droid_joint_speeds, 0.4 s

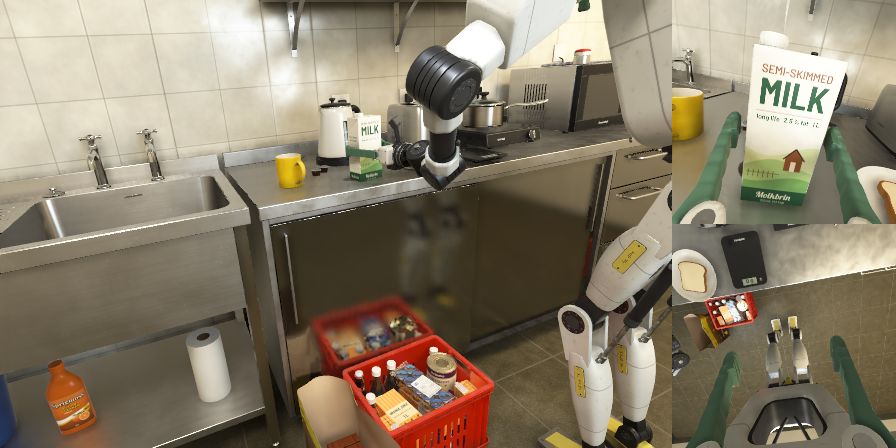R joints 149 11 -88 110 -83 44 -168, 356 -43 1354, -1 0 -100, 0 -100 0, 124. L joints 21 60 -62 96 65 -13 -126, 543 533 999, 98 17 1, 17 -98 1, 116. Torso joints 551. Camera -542 1084 1207, 87 -35 -35, -39 -92 -7

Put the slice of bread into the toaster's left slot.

[0.00, 0.00, 0.00, 0.00, 0.00, 0.00, 0.00, 0.00, -0.34, 0.08, -0.01, 0.33, 0.31, 0.07, -0.23, 0.00, -0.001]
